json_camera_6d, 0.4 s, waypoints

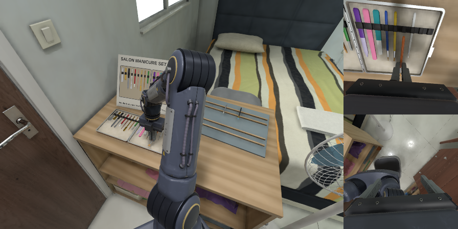R 349 394 81, 0 72 70, 39 64 -66, 110. L -92 113 778, -6 82 58, 93 26 -27, 5. Base. Head 67 44. Camera 660, 0 -72 -70
{"right": {"position": [0.349, 0.394, 0.081], "rotation": [0.922, -0.269, 0.278, 0.387, 0.645, -0.659], "gripper": 0.110}, "left": {"position": [-0.092, 0.113, 0.778], "rotation": [0.370, -0.519, 0.771, 0.927, 0.257, -0.273], "gripper": 0.005}, "base": [0.000, 0.000, 0.000], "head": [1.174, 0.773]}

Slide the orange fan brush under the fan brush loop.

{"right": {"position": [0.349, 0.394, 0.081], "rotation": [0.922, -0.269, 0.278, 0.387, 0.645, -0.659], "gripper": 0.110}, "left": {"position": [-0.093, 0.121, 0.785], "rotation": [0.371, -0.519, 0.770, 0.927, 0.258, -0.272], "gripper": 0.000}, "base": [0.000, 0.000, 0.000], "head": [1.173, 0.773]}
